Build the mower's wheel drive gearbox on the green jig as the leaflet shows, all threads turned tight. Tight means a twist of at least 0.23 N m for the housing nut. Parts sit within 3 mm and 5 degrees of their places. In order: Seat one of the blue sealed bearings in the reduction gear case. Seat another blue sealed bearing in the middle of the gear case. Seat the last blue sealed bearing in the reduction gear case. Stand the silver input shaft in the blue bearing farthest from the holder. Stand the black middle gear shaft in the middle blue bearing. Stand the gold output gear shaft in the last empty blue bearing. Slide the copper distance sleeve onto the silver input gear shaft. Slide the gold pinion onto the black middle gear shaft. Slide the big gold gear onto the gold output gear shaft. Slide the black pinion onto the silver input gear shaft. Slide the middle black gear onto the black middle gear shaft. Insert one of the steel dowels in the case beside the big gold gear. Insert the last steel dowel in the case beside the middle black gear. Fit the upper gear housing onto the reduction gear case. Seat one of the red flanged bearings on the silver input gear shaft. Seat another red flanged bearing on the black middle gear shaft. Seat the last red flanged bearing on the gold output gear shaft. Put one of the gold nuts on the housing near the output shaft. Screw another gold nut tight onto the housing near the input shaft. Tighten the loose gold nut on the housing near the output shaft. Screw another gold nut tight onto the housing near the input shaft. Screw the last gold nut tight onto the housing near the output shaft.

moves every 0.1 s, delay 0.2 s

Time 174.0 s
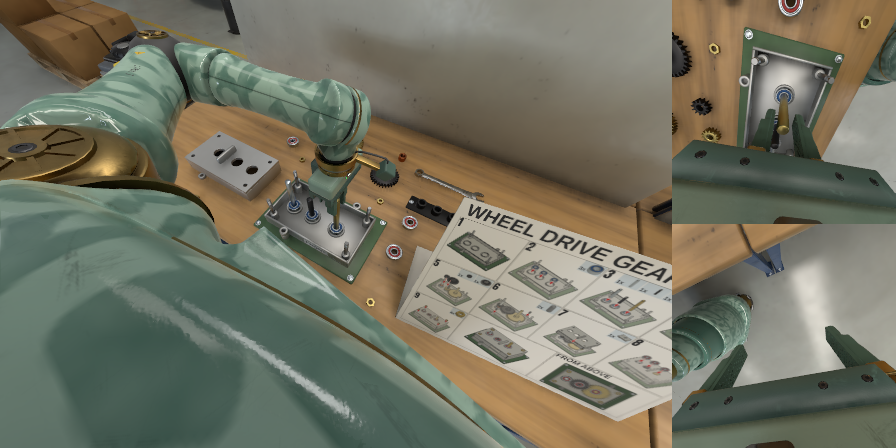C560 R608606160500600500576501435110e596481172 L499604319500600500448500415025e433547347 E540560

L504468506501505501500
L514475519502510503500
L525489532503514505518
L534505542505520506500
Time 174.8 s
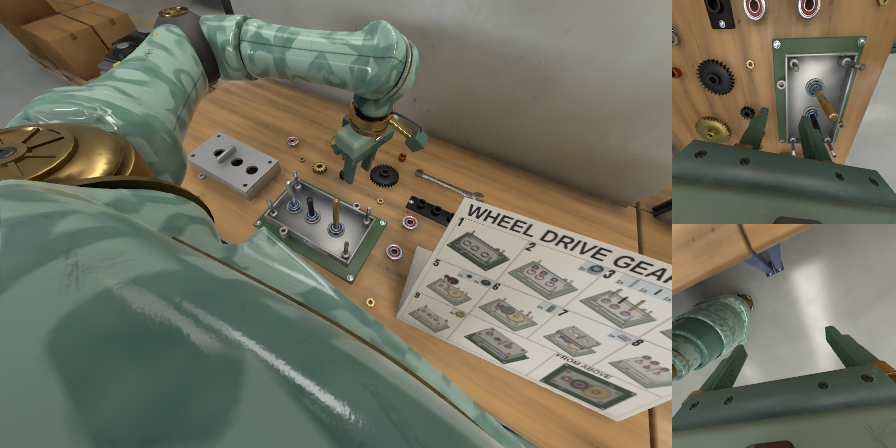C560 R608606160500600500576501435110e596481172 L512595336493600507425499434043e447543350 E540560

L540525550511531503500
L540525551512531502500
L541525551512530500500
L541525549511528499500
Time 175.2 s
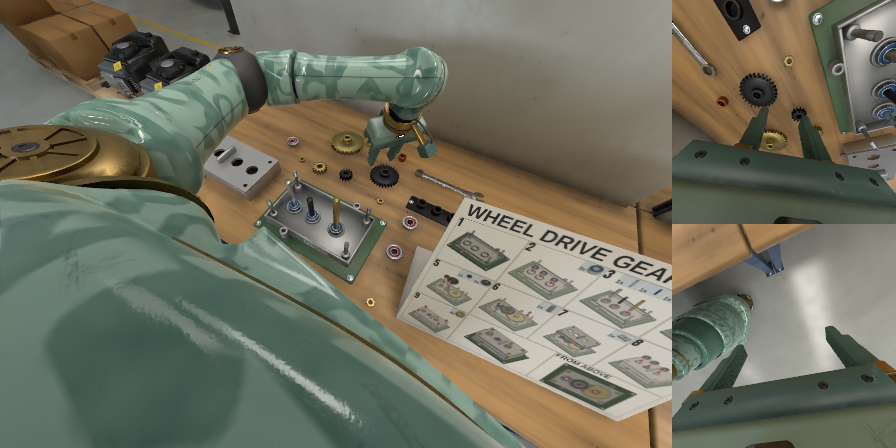C560 R608606160500600500576501435110e596481172 L529605358493597522404499472043e461554347 E540560

L540524547510526499500
L535522541509522498500
L528520534508517497500
L518517522505511498500
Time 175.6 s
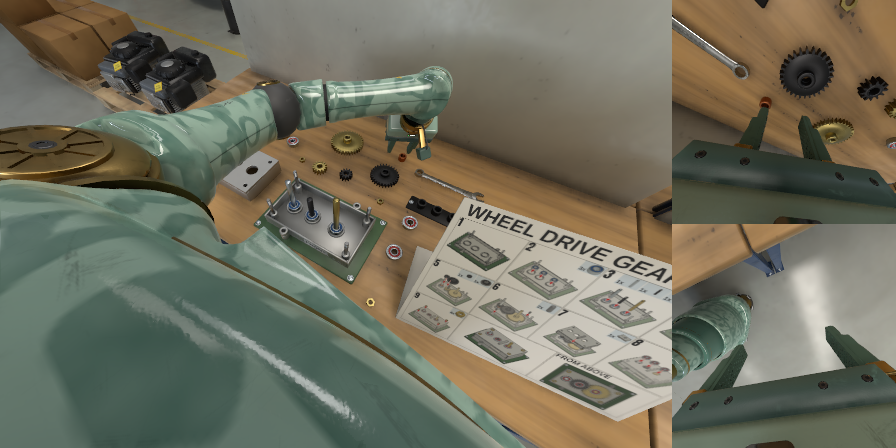C560 R608606160500600500576501435110e596481172 L546615378504593536401499512043e474563342 E540560

L510514511503506499500
L504508504502503499500
hold
hold
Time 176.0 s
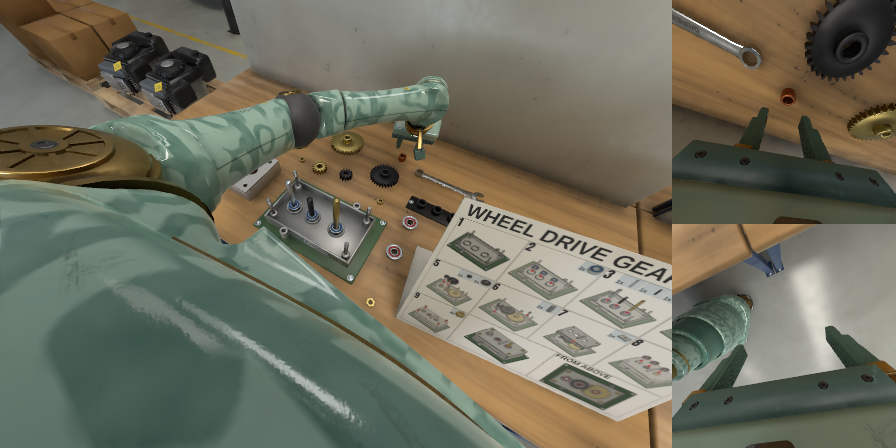C560 R608606160500600500576501435110e596481172 L554623388512590541404499529043e482565338 E540560

hold
hold
L498505501
L497510502500500499500
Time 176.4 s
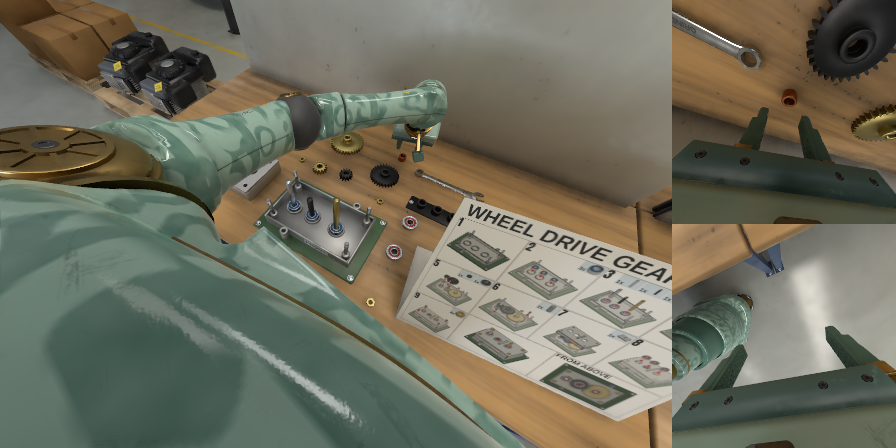C560 R608606160500600500576501435110e596481172 L554623388513590542405500530043e481565339 E540560

L497518502
L498522502
L499519501
L500513500
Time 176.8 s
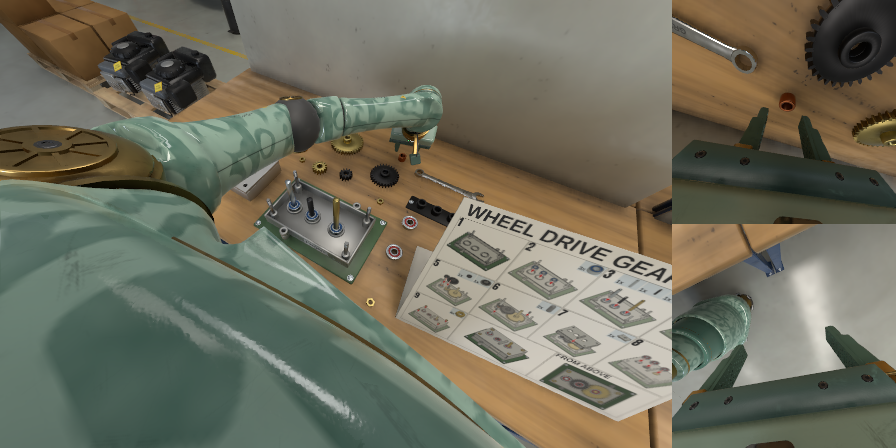C560 R608606160500600500576501435110e596481172 L554627389513590542404500530043e481567338 E540560

L500506499
hold
hold
hold
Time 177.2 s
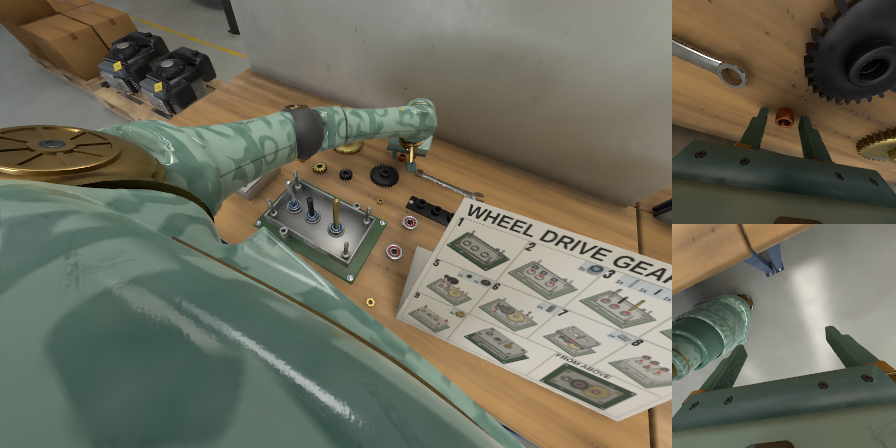C560 R608606160499600500576501435110e596481172 L553634389513590542405500530043e482569336 E540560

L500499500500500500460
L500499500500500500460
L500499500500500500474
hold
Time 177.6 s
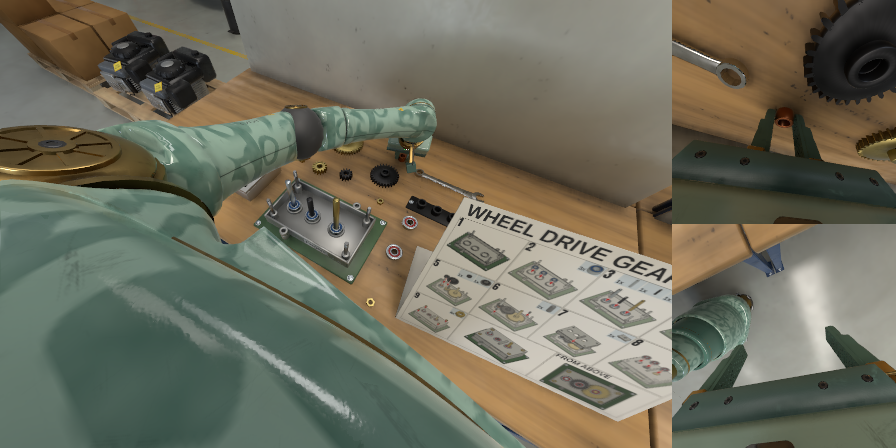C560 R608606160500600500576501435110e596481172 L553634389513590542405500530023e482569336 E540560

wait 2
L499493500
L498486499500498500500
L491475495500494500500
L481468489500488500500e478490513
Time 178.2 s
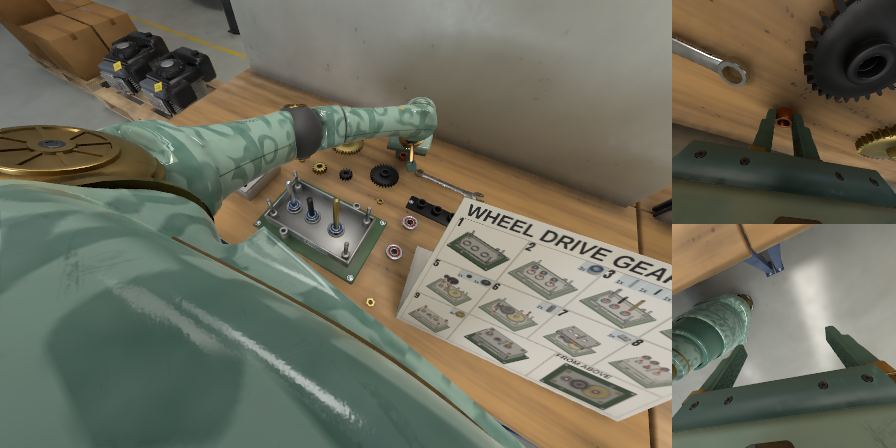C560 R608606160499600500576501435110e596481172 L553632389513590542404500529023e482569336 E540560

L466466482500482500500
L454470474500476500500
L446474469499472501500
L443479466499469501500
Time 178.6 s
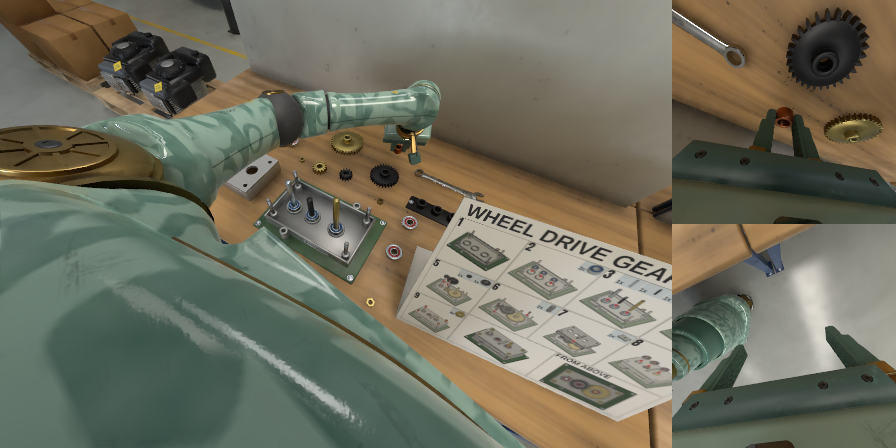C560 R608607160499600500576501435110e596481172 L543619384506590544401501510023e473565341 E540560

L442481465499467501500
L441482464499465501500
L441482465499465501500
L441483464499465501500
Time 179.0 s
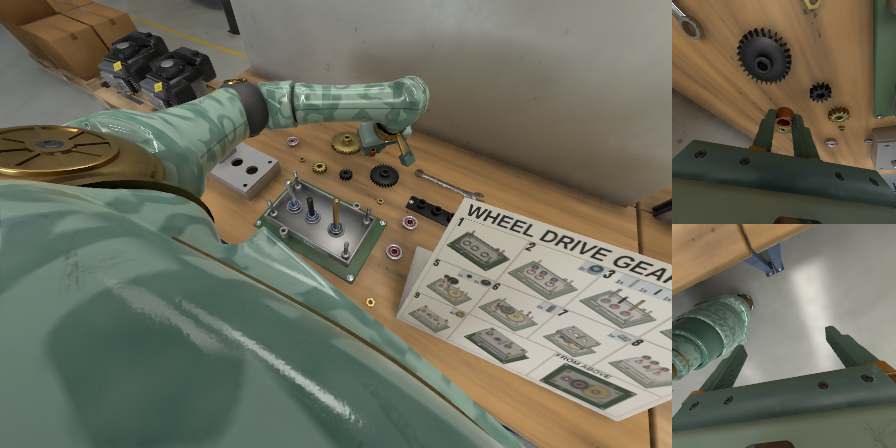C560 R608607160499600500576501435110e596481172 L520610369487590542406502466023e457563345 E540560

L442483463498466501500
L441482462498467502500
L442482463498469502500
L444483464498471501500
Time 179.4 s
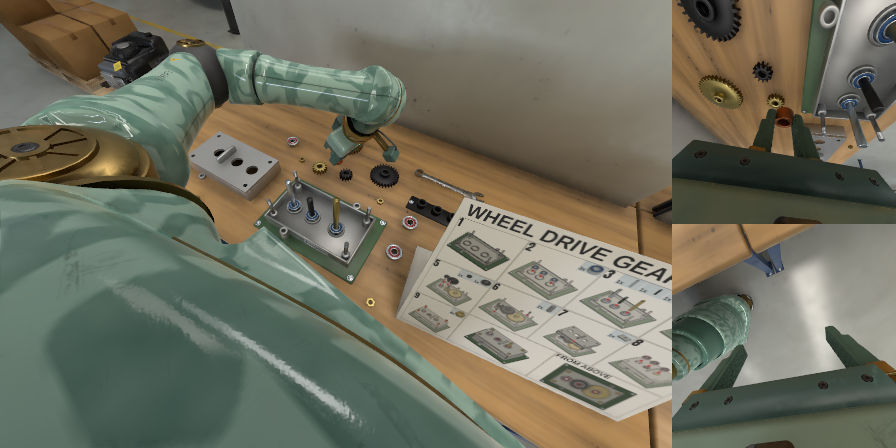C560 R608606160499600500576501435110e596481172 L497603354470590530432502426023e444550348 E540560

L451486467499476501500
L459490472499482501500
L473498481499488501500
L485504489499493501500
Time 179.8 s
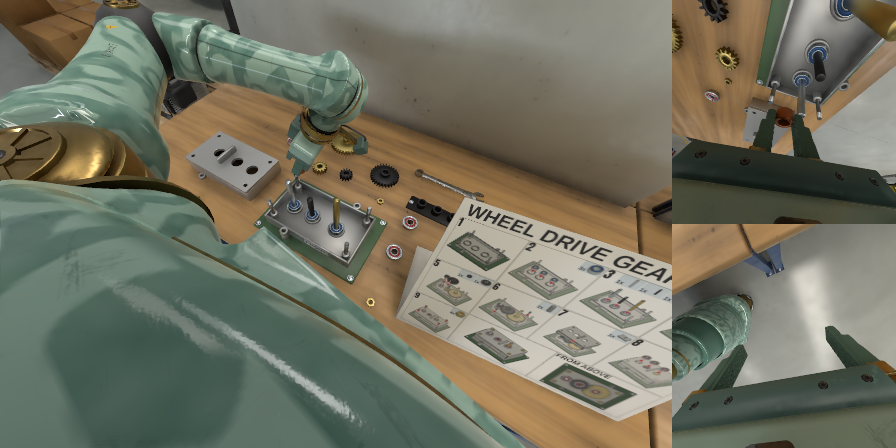C560 R608606160500600500576501435110e596481172 L476597341461590517463501407023e429539347 E540560

L493504496499496501500
L498501499
hold
hold
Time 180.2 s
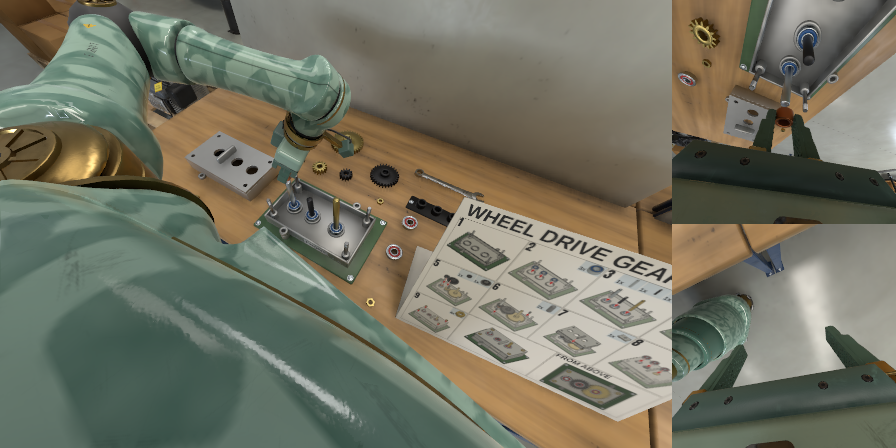C560 R608606160499600500576501435110e596481172 L470597337458590512472500404023e423537344 E540560

L500503500
L500506501
L500507501
L500507500
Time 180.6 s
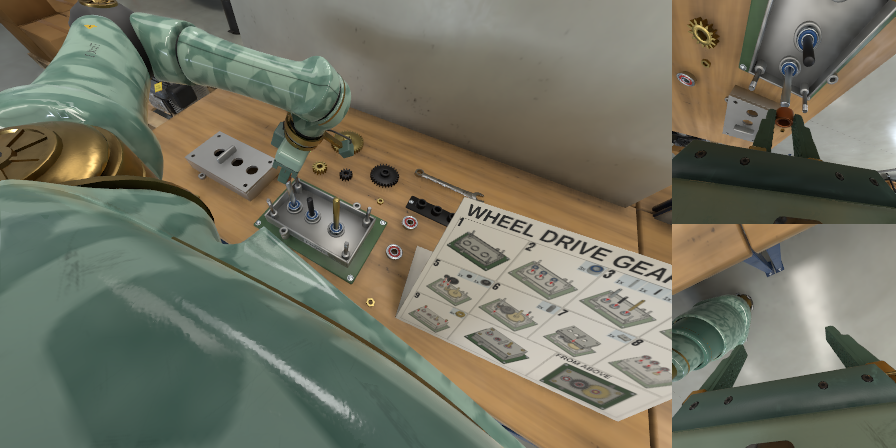C560 R608606160500600500576501435110e596481172 L470598337458590512472500404023e423538345 E540560

L500507500
L500507500
hold
hold
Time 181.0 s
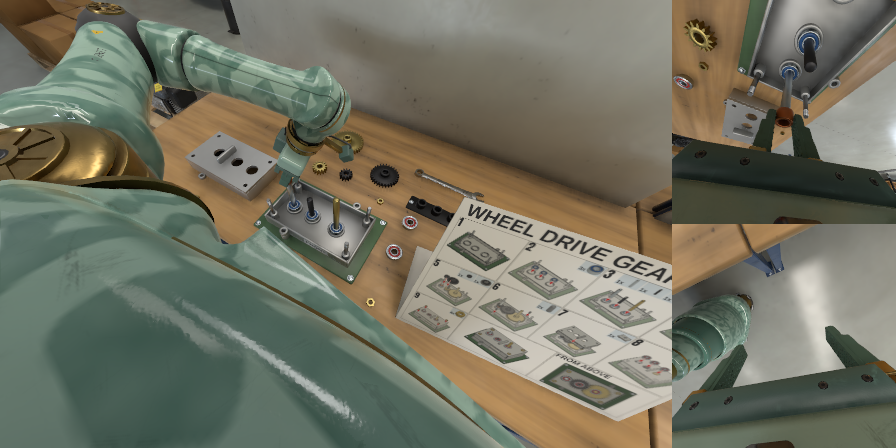C560 R608606160500600500576501435110e596481172 L470601337458590512472500404023e423539345 E540560

hold
L499505499
L499511499
L500520499
L501526500
